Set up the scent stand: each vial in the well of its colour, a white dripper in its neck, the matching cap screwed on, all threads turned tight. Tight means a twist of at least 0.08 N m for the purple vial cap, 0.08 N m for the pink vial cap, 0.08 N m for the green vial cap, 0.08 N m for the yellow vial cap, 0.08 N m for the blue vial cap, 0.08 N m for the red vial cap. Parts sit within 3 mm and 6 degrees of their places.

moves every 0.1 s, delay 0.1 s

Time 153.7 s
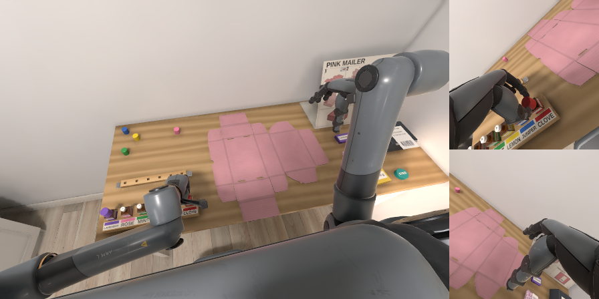C556 R571594350501600500478500597096t517487622i529606623m506607625r482607621e571615271 L466653307500600490502490400009t515471623i525436625m506456566r487459558e392597238

L501500502499556499500
L502500501499555499500
L501500501500553499500e490451538
L501499501500551499500
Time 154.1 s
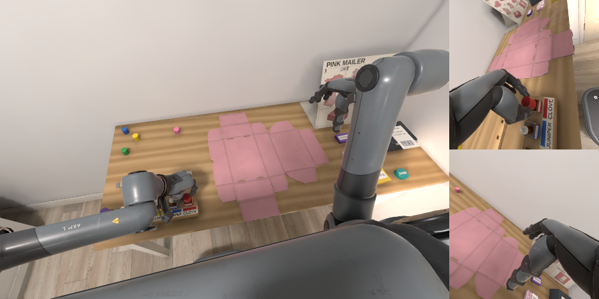C556 R571594349501600500478500597096t517487622i529606623m506607625r482607621e571615271 L467652307493600493428490431009t515471623i525436625m506455564r487458557e380577247

L501499501499549500500
L501500501499547500500e513462546
L501500501499545500500
L502500499499546500500
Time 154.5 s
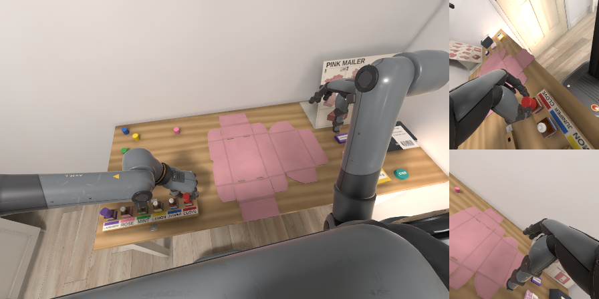C556 R571594349501600500478500597096t517487622i529606623m506607625r482607621e571615271 L467653308491600500401491495009t515471623i525436625m506455564r487458557e382558266

L502500498500548501500
L502499498500551501500
L501499498499555501500t505482495r500499499
L501499498499557501500
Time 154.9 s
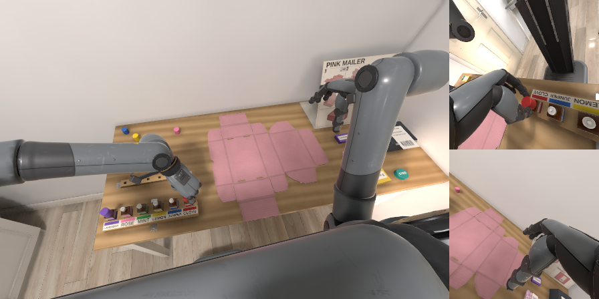C556 R571594349501600500478500597096t517487622i529606623m506607625r482607621e571615271 L468653307493600507422490562009t515471623i525436625m506455564r487458557e390556279

L501500498499557501500e532503527
L501500498499557501500
L500500498500557501500e532497523
L499500498500556501500
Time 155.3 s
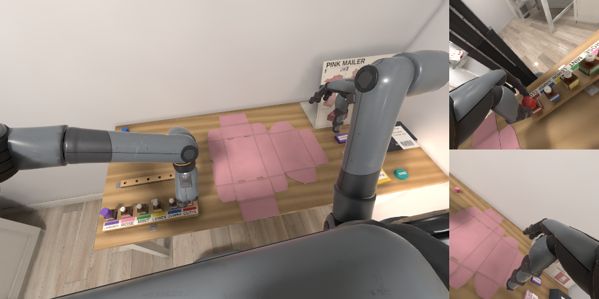C556 R571594349501600500478500597096t517487622i529606623m506607625r482607621e571615271 L468653306500600509495491599009t516471623i525436625m506455564r486457556e403558290

L499499498500557501500
L499499498500557501500e522491513
L499500499500556501500
L498500499500550501500
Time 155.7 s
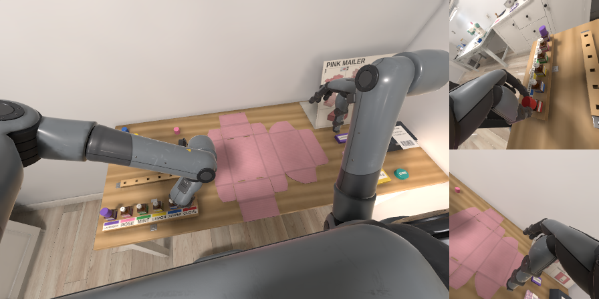C556 R571594349501600500478500597096t517487622i529606623m506607625r482607621e571615271 L467653305507600506571491570009t516471623i525436625m506455564r486457556e413555296

L498499499501541501500t504483495i499517494
L500499500501526500500t501492498i499508498
Lt500501500i500499500
L500497500500492500500
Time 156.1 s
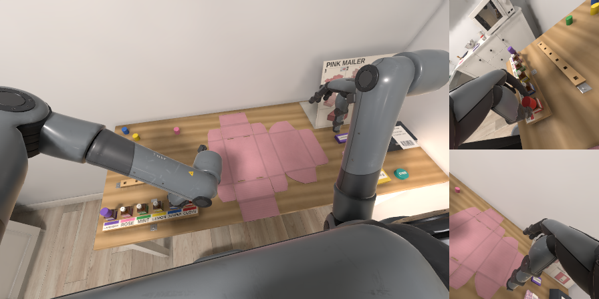C556 R571594350501600500478500597096t517487622i529606623m506607625r482607621e571615271 L467653305509600502596491526010t516472623i525435625m506455564r486457556e417551299

L501494499500476500500t500502500i500499500
L502493500500461500500t500502500i500499500e491503496
L502493501500451500500t500504500i500497500e488504494
L502495501500447500500m500500501r500500501e483506491
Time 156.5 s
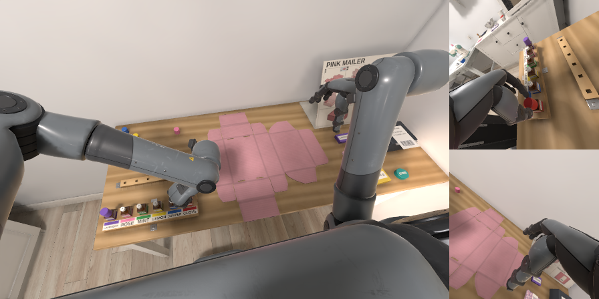C556 R571594349501600500478500597096t517487622i529606623m506607625r482607621e571615271 L467650306507600506577491563014t516474623i525433625m506455564r486457556e415552298

L501498501500446499500e481508489
L501500501500446499500m500501504r500502504
L501500502500445499500t501501500i500499500m500500506r500502506
L500500503499445499500m500500506r500502507e473503481
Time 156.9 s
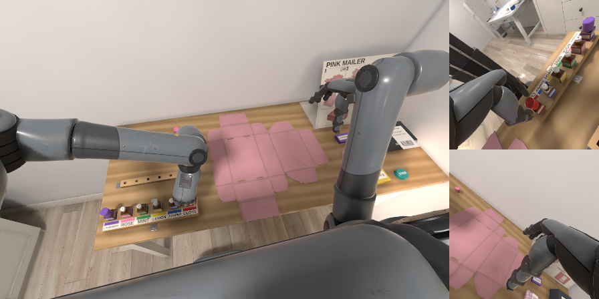C556 R571594349501600500478500597096t517487622i529606623m506607625r482607621e571615271 L468649306500600510507490599017t516477623i526431625m506456566r487458558e407555293

L499500503500446499500m500500506r500501506
L499500502500446500500m500501505e471497476
L499500501500446500500r500500503
L498500501500447499500m500500502e473492473
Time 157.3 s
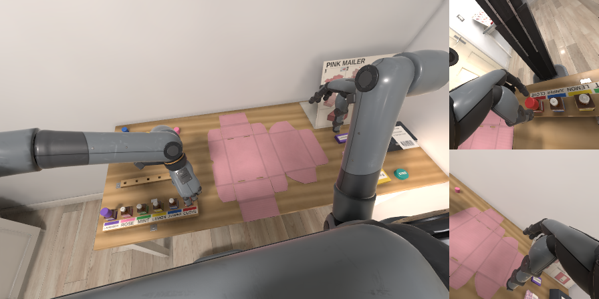C556 R571594349501600500478500597096t517487622i529606623m506607625r482607621e571615271 L468650307493600506433491573018t517478623i526430625m506456574r487460565e395556284

L498501501501447499500
L498500501501449500500
L499500499500451499500e478515463
L500500499501453499500e479534453
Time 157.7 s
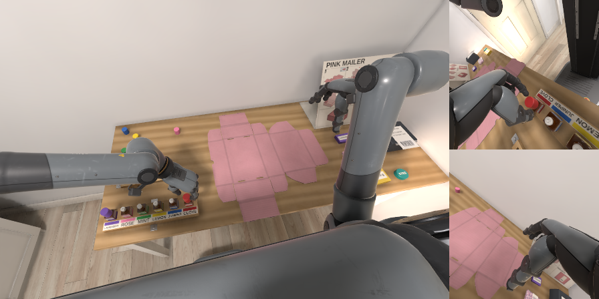C556 R571594349501600500478500597096t517487622i529606623m506607625r482607621e571615271 L467650308490599499401490505018t517478623i526430625m506456575r487460567e385553273

L498500499501453500500
L498499499502453500500
L499500498502450500500
L499500498501446500500
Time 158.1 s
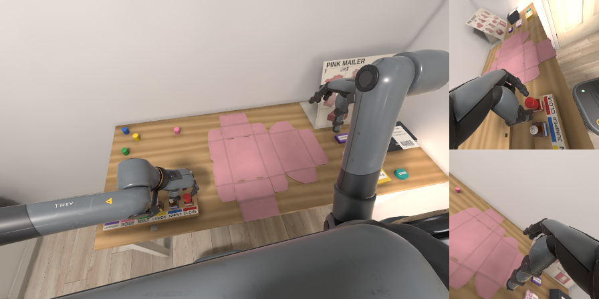C556 R571594350501600500478500597096t517487622i529606623m506607625r482607621e571615271 L466650308493599493421490439018t517478623i526430625m506456575r487460567e379567254

L499500499501445501500
L499500499502445501500
L500502498502445501500
L500505498501445501500e538548492
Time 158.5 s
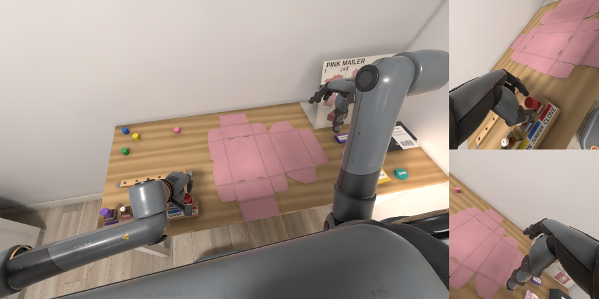C556 R571594350501600500478500597096t517487622i529606623m506607625r482607621e571615271 L466650307500599489490489401018t517478623i526430625m506456575r487460567e385587241

L501506498500445501500e545545497
L502506498501447501500t500498500i500503500e549541498
L502503498501454502500t500496500i500505500e547533498
L501500498500464502500i500505500
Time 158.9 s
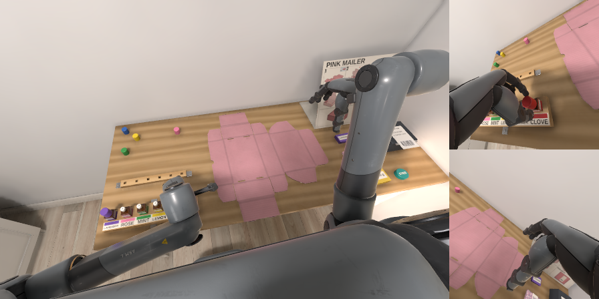C556 R571594349501600500478500597096t517487622i529606623m506607625r482607621e571615271 L466653306508599492564489424017t517477623i525431625m506456575r487460567e402606237

L501499499500480501500t500496500i500505500
Lt500497500
L500500500500499500500t500501500i500502499
Lt501494499i500508498m500500499r500500499
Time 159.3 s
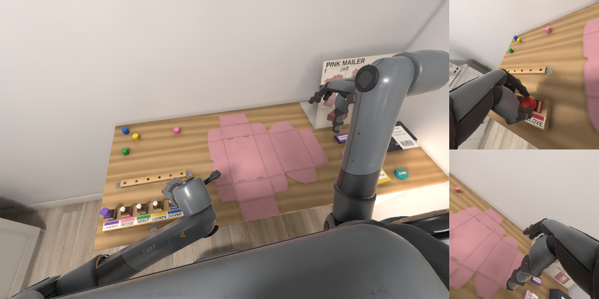C556 R571594349501600500478500597096t517487622i529606623m506607625r482607621e571615271 L466653306508599494581490442012t517474623i525435625m506456575r487460567e413612237

Lt502486497i499515495m500500497r500500497
L501499499t502480494i498519493
Lm500500497r500500497
L500500500500506500500t502481494i498519493m500500497r500500497
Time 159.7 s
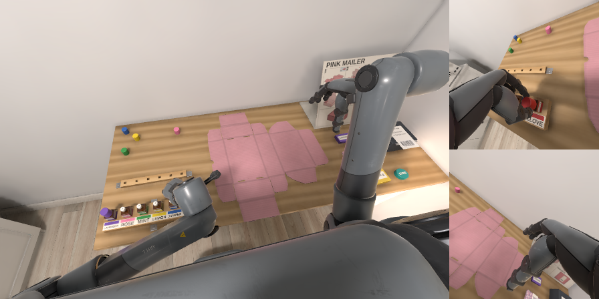C556 R571594349501600500478500597096t517487622i529606623m506607625r482607621e571615271 L466653306508599494581490443010t516472623i525437625m506456572r487460564e413612237

L500500501500519500500m500500497r500500497
L500500501500533500500t504482495m500500497r500500497e465479504
L499500501500545500500t505482495m500500497r500500497
L499500502500553499500
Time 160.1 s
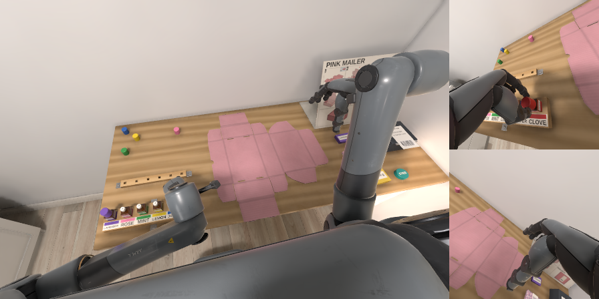C556 R571594349501600500478500597096t517487622i529606623m506607625r482607621e571615271 L466653306505600492556490418009t514472623i525437625m506456569r487460561e405608238

L500500502500555499500m500500497r500499497e454455506
L501500501500556500500
L501500501500556500500t505482495m500500497
L501500501499555499500
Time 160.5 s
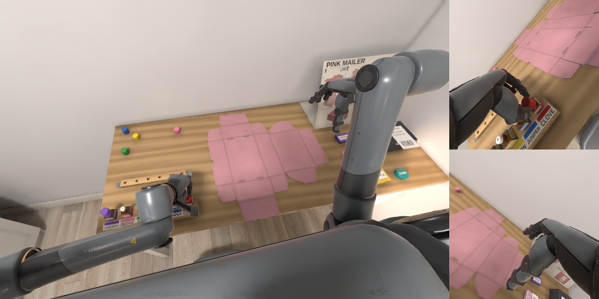C556 R571594349501600500478500597096t517487622i529606623m506607625r482607621e571615271 L466653307497600491478490403009t515472623i525437625m506456566r487459557e387590240

L501500501499554499500m500499498r500499499e483451531
L501500501500553499500
L501500502500550499500
L501500501499547500500
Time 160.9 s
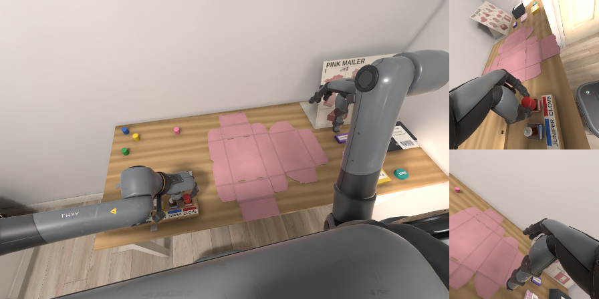C556 R571594350501600500478500597096t517487622i529606623m506607625r482607621e571615271 L467653307492600495416491447010t516472623i525437625m506455563r486458557e379571252

L501500501499546500500
L501500500500545500500e519470542
L501500500500545501500
L501500499499546501500
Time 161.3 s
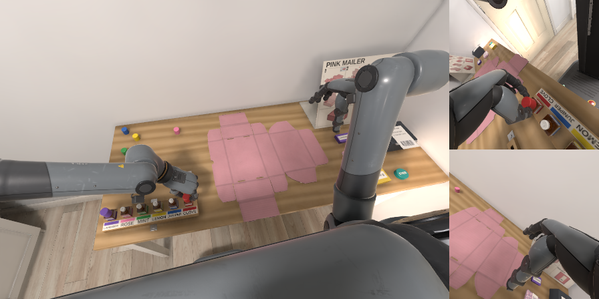C556 R571594349501600500478500597096t517487622i529606623m506607625r482607621e571615271 L467653308491600502401491511010t516472623i525437625m506455563r486458556e384554271

L501500498499550500500
L502500498499553500500
L502499499499548501500
L501499499499539501500
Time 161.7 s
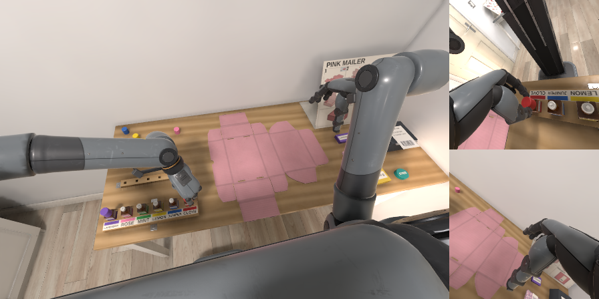C556 R571594349501600500478500597096t517487622i529606623m506607625r482607621e571615271 L468653307495600507434491575010t516472623i525437625m506455563r486458556e393555282

L501499499500523500500e514499512
L500500500500509500500
L500500500
hold
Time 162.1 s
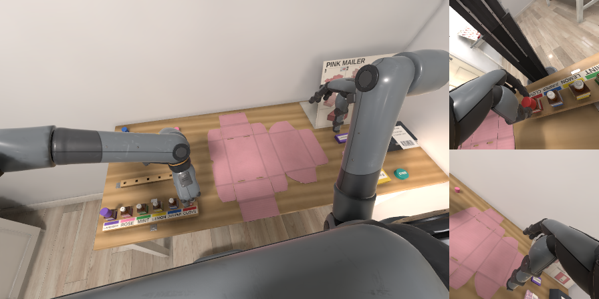C556 R571594350501600500478500597096t517487622i529606623m506607625r482607621e571615271 L468653307497600508458491590010t516472623i525437625m506455563r486458556e399556288

Lt505480494i498520492
L500500500500507500500t506474491i498527489
L500500500500518500500t506473490i498527488
L500500500500525500500i498528488
